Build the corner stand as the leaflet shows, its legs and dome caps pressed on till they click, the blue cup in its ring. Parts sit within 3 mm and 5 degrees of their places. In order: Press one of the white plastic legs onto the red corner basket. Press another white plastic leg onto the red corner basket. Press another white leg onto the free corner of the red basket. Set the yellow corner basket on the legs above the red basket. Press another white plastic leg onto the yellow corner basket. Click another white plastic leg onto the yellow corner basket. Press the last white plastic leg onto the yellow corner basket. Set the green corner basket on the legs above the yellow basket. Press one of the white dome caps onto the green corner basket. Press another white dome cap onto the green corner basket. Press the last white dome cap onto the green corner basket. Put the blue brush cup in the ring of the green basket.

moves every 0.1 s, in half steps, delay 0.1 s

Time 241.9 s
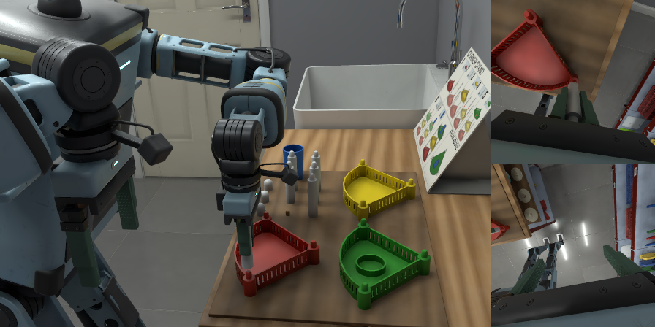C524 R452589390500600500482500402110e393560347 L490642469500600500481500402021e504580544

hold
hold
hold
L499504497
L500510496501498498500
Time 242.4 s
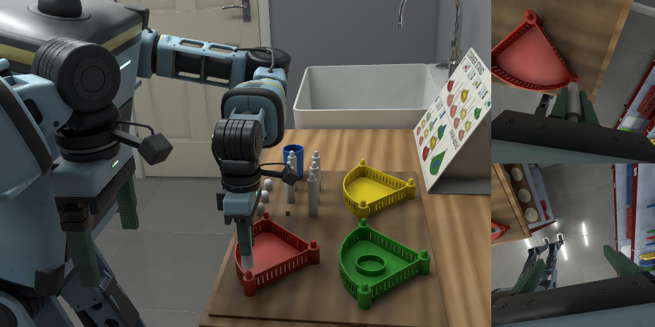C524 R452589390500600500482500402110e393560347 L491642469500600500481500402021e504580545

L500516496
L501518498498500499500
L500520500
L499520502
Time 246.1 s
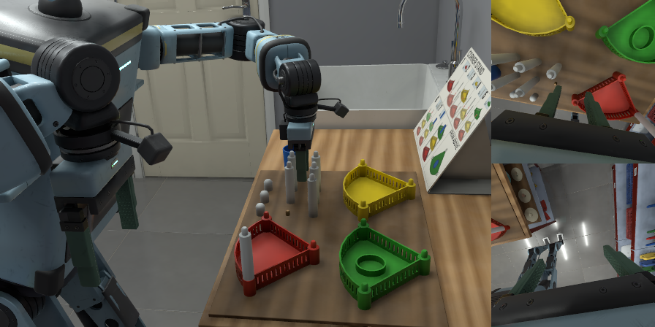C524 R452589390500600500482500402110e393560347 L523634530500600500482501402044e493572599

L528510550
L516506527
hold
L500500500
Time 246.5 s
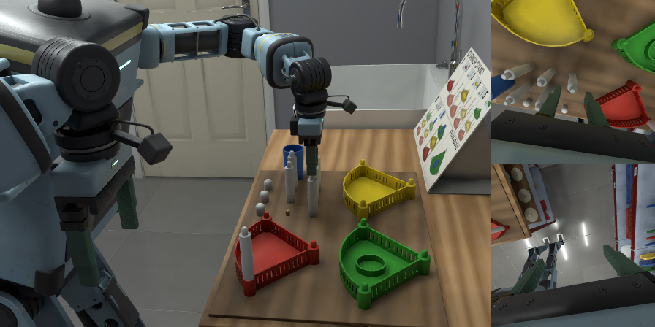C524 R452589390500600500482500402110e393560347 L528636539500600500481500402044e489571605

hold
hold
L500524500
L499548502503500499500
L499572502
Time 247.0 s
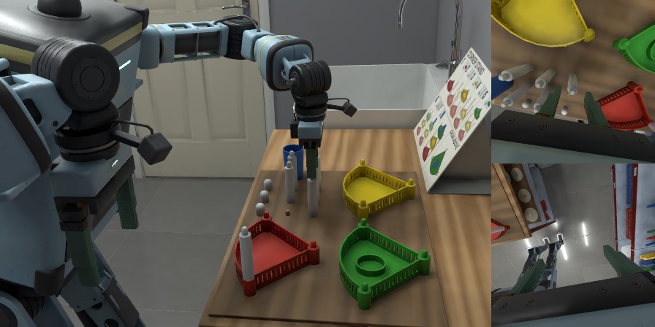C524 R452589390500600500482500402110e393560347 L528641539500600502482502402044e489573604

L501580498
L498574499
L500552500498498499500
L500528500
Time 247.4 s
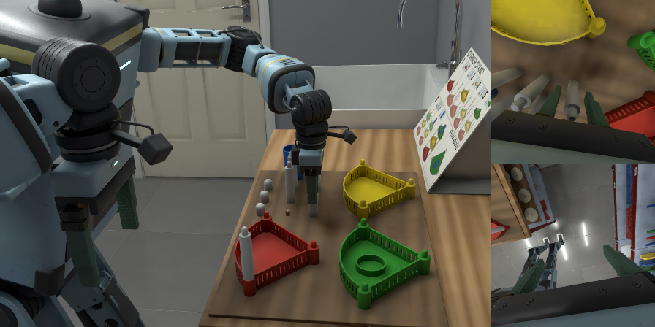C524 R452589390500600500482500402110e393560347 L528656539501600502482502402044e490580602

hold
hold
L500498500500500500460
L500500500500500500460
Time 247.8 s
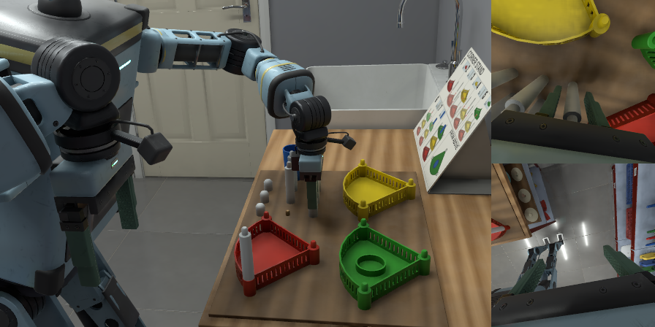C524 R452589390500600500482500402110e393560347 L528657539501600502482502402044e490581602

L500500500500500500460
hold
hold
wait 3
L499476497
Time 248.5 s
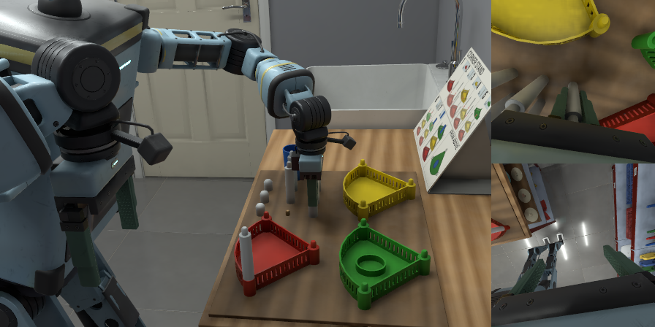C524 R452589390500600500482500402110e393560347 L528657539501600501482502402021e490581602

L499454487
L497446460
L492454429e533482455
L491466409
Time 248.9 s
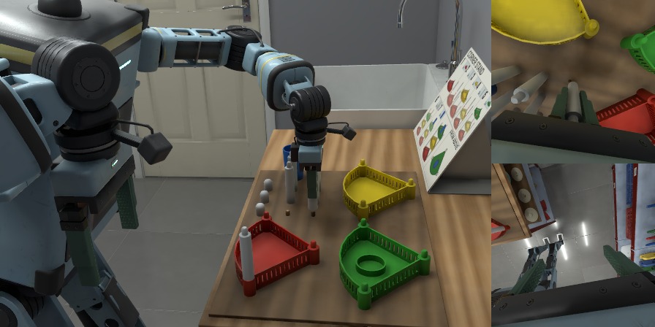C524 R452589390500600500482500402110e393560347 L528649535501600501482501402021e491578601

L489478404
L489486404
L492488403
L490492402
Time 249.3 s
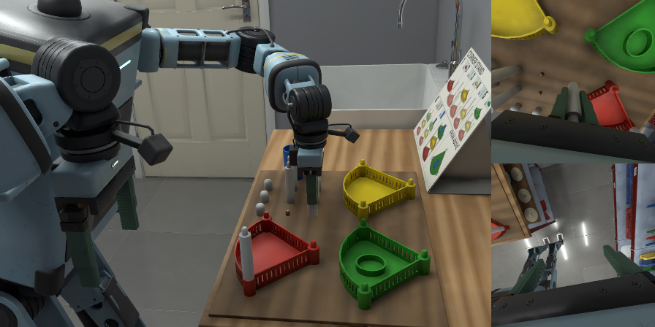C524 R452589390500600500482500402110e393560347 L525643512501600501482502402021e501577581

L491494405
L492496422
L494498445
L496498472
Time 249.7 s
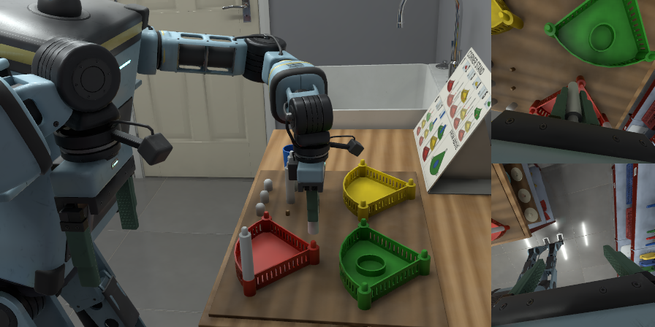C524 R452589390500600500482500402110e393560347 L524642495501600502482502402021e504578568

hold
L500500500
hold
hold
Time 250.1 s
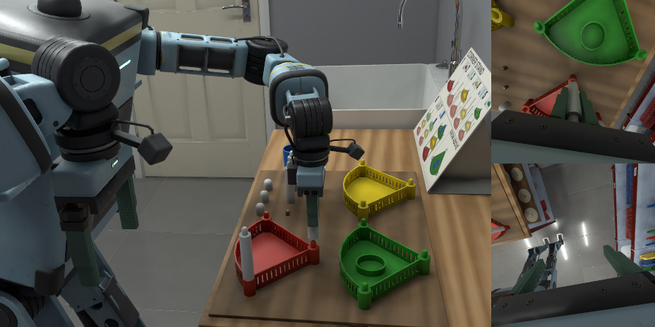C524 R452589390500600500482500402110e393560347 L523642491501600501483501402021e505578565

L502506501500502500500
L501510503
L499516502500502500500
L500518500
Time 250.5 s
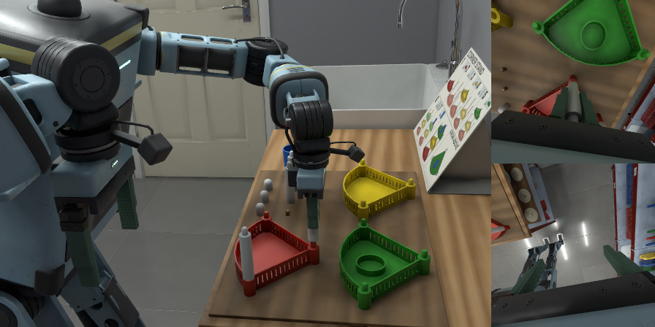C524 R452589390500600500482500402110e393560347 L523644492501600501482501402021e504579565

L500520500
L500520500
L500520500
L500518500
